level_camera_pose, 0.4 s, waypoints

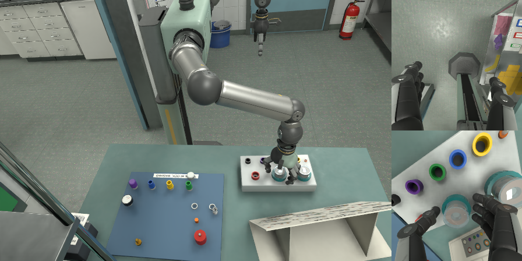R 221 871 589, -4 100 1, 88 4 -47, 65, tips 0 -42 145, 23 39 147, 0 40 147, -23 38 146. L 256 710 1288, 0 100 0, -14 0 -99, 126, tips 0 76 145, 23 -74 147, 0 -74 147, -23 -74 147. Base. Camera 945, -9 71 70, 99 12 0
R555718397496600501588504453065t500500500i500500500m500500500r500500500 L564677572500600500486500401126t500500500i500500500m500500500r500500500 B500500500

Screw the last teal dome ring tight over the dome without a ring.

R556717397496600500595503470062t500501500i500499500r500501500
